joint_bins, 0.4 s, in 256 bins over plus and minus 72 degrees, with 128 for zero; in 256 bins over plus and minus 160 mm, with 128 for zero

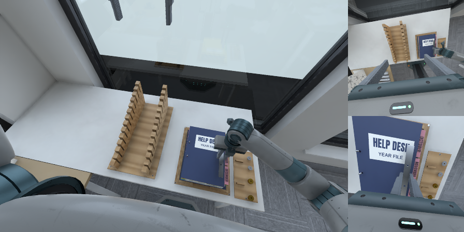R joints 28 34 -56 120 43 -104 -116, 431 -169 97, 0 -1 -100, 0 -100 1, 21. L joints 132 35 -104 98 125 -97 61, 539 182 656, 0 0 -100, 0 -100 0, 128. Torso joints 872. Base. Head 12 54. Camera 127 15 818, 57 12 -82, 20 -98 0

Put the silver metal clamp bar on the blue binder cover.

142 113 110 117 130 130 143 0 128 128 128 128 128 128 128 255 129 128 128 128 128 128
